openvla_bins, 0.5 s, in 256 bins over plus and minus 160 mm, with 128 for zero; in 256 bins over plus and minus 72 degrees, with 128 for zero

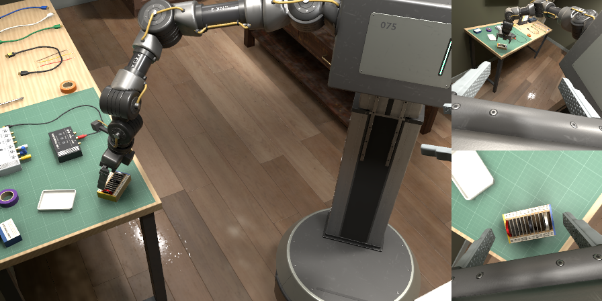R -334 60 1519, -34 60 73, 32 -65 68, 110. L 404 -40 982, -76 -16 63, 56 -66 50, 110. Camera 1919, 0 -72 -69

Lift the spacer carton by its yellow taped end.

128 152 151 128 129 129 243 128 128 128 128 128 128 255
